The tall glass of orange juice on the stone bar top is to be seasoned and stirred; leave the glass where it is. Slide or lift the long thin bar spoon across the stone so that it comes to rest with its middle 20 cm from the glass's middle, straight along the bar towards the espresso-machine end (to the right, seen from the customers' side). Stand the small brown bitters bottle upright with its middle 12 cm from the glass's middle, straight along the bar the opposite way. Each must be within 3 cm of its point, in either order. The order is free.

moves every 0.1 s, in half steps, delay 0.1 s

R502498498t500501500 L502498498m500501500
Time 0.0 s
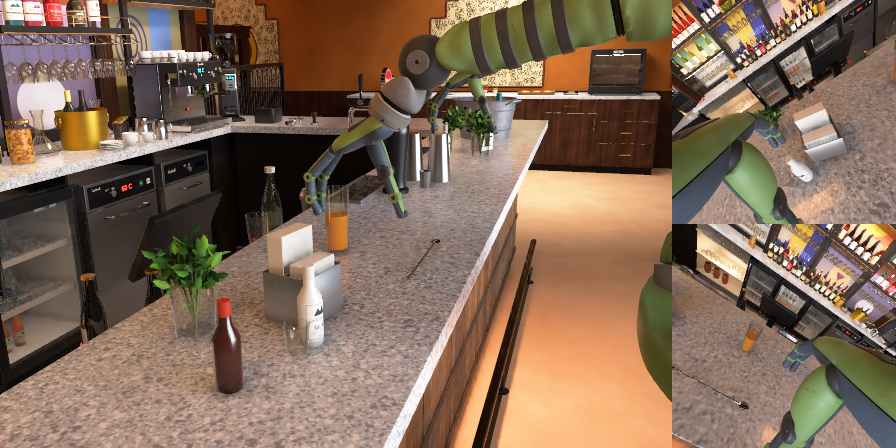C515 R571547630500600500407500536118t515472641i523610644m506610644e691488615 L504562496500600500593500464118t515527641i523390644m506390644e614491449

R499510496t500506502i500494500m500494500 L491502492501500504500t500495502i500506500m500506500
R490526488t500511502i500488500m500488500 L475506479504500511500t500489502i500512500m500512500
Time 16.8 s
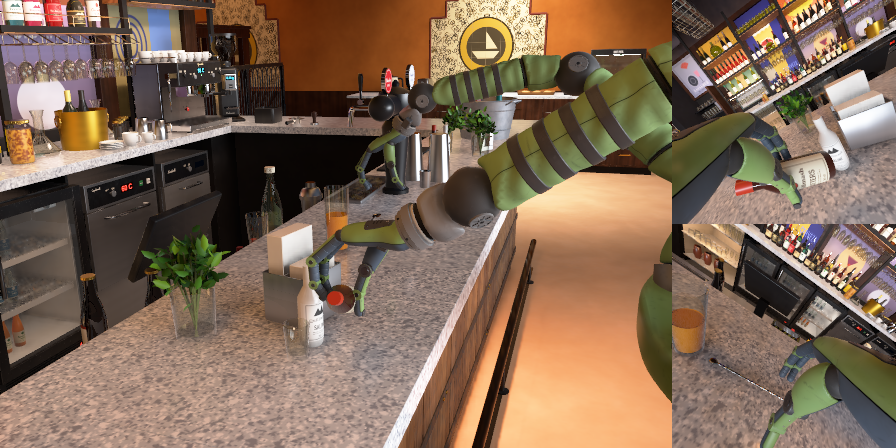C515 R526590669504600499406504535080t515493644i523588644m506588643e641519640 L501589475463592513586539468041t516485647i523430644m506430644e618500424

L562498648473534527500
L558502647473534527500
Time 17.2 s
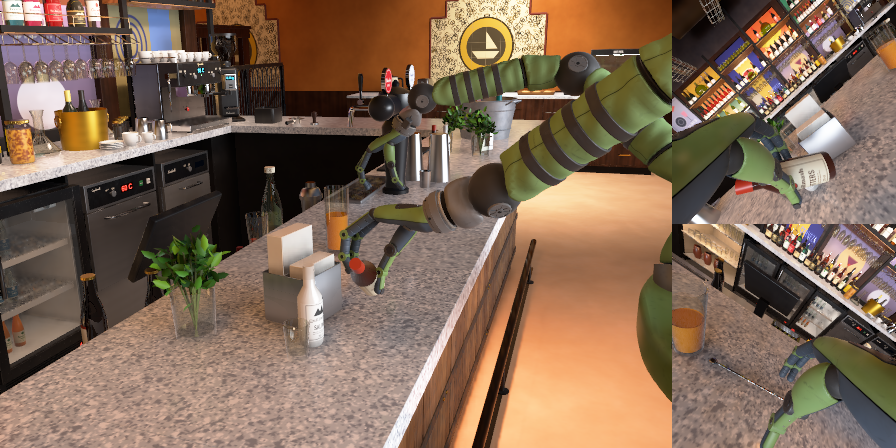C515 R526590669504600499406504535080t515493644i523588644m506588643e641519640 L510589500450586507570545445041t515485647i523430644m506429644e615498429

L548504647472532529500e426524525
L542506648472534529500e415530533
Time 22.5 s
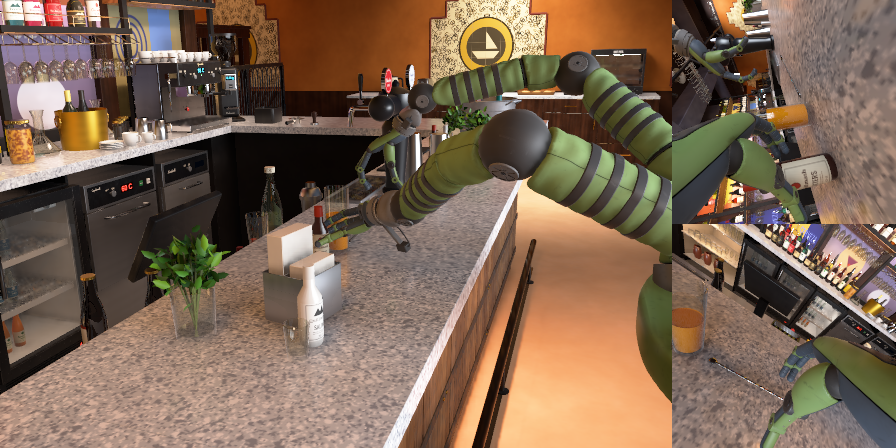C515 R526590669504600499406504535080t515493644i523588644m506588643e641519640 L491601595411543517485508402076t515504644i523413644m506413644e563534480

L581432482e542430481
L576420484e550424483
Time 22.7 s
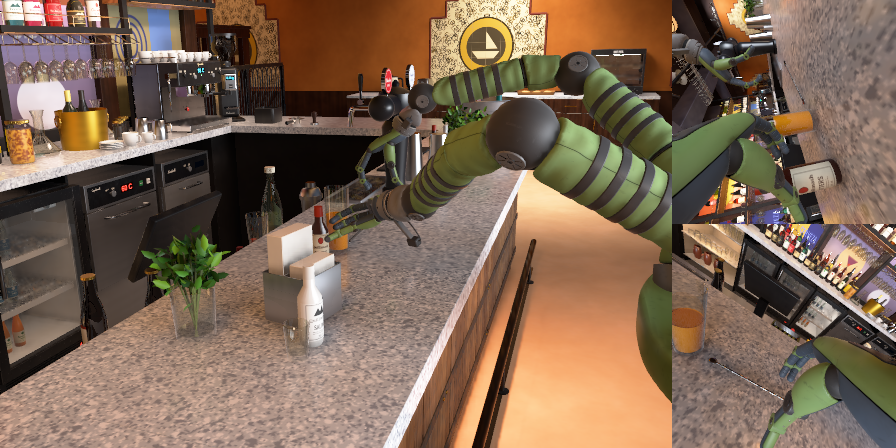C515 R526590669504600499406504535080t515493644i523588644m506588643e641519640 L495597594411543518485508402076t515504644i523413644m506413644e565529478

L566418486e552426485
L555422488e551434489
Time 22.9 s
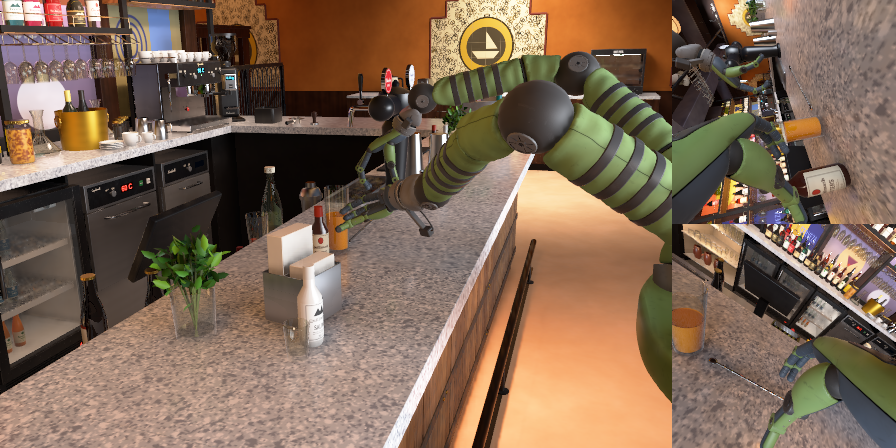C515 R526590669504600499406504535080t515493644i523588644m506588643e641519640 L501591593411542518485508402076t515504644i523413644m506413644e570522477

L543432490e544446492
L530444491e536458494
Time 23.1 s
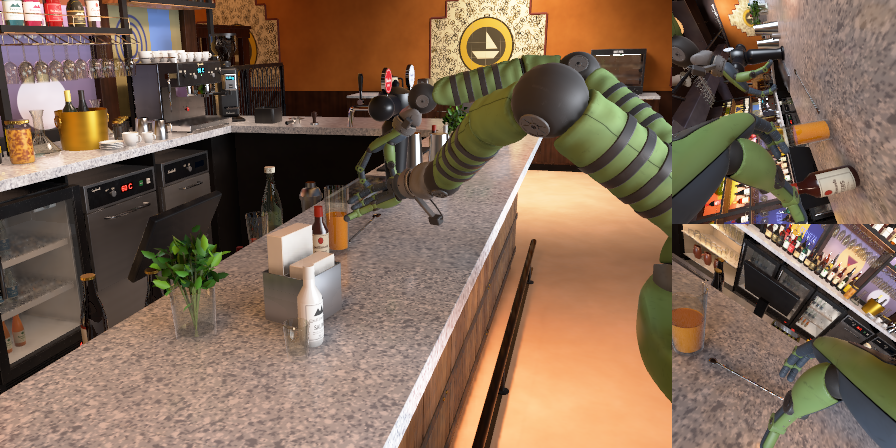C515 R526590669504600499406504535080t515493644i523588644m506588643e641519640 L505585592411542517485508402076t515504644i523413644m506413644e574517476

L519464495e521476498
Le510488500
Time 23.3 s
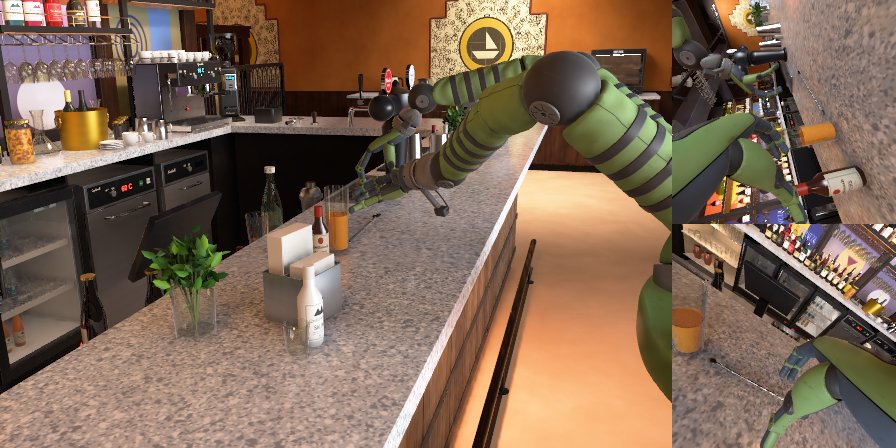C515 R526590669503600499406504535080t515493644i523588644m506588643e641519640 L507581592411543517485508402076t515504644i523413644m506413644e576515475

hold
hold
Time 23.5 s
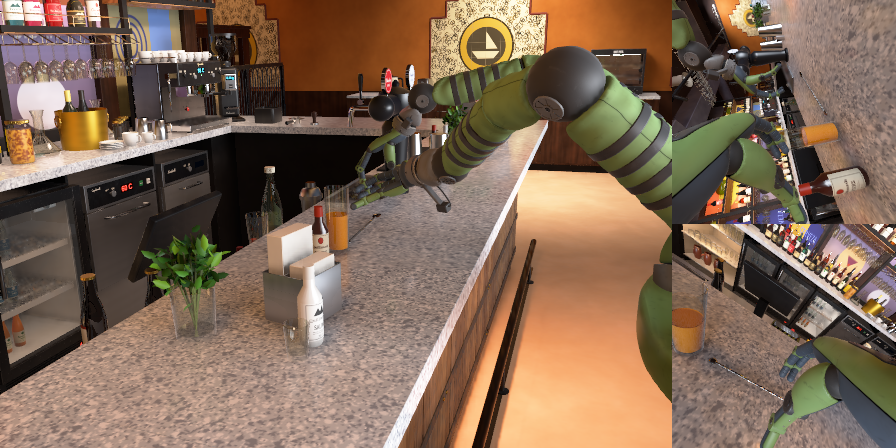C515 R526590669504600499406504535080t515493644i523588644m506588643e641519640 L507581592411543517485508402076t515504644i523413644m506413644e577514475

hold
hold
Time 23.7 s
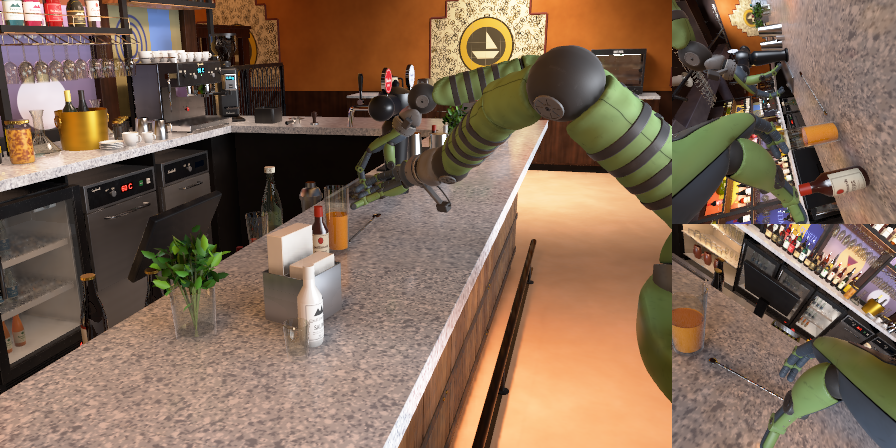C515 R526590669504600499406504535080t515493644i523588644m506588643e641519640 L507581592411543517485508402076t515504644i523413644m506413644e577514475

hold
hold
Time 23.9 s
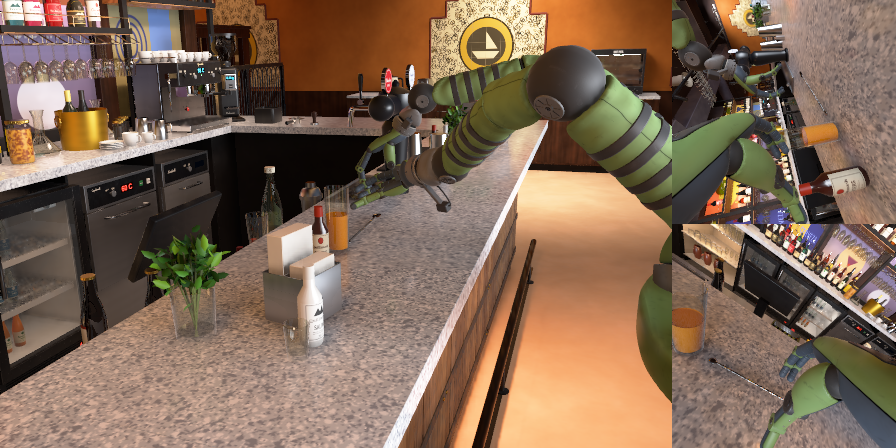C515 R526590669503600499406504535080t515493644i523588644m506588643e641519640 L507581592411543517485508402076t515504644i523413644m506413644e577514475

hold
hold
